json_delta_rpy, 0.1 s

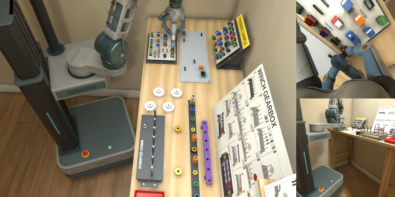R 547 82 852, 0 0 -100, 36 93 0, 84, tips 0 -126 136, 14 0 155, 0 -23 110, -14 0 156. Base. Camera 114 -912 1725, 17 57 -81, 96 -29 -1

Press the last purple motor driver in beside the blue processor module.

{"arm": {"position": {"x": 0.0, "y": 0.1, "z": -2.3}}}
